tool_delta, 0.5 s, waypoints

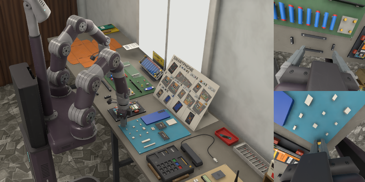R -71 1337 1570, 0 100 0, -26 0 -97, 12. L -200 1220 1951, 0 100 0, 46 0 -89, 94. Base. Camera 1354, 0 58 82, 100 0 0

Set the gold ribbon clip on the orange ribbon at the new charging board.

R501500485500500500488 L500500500 B500500500
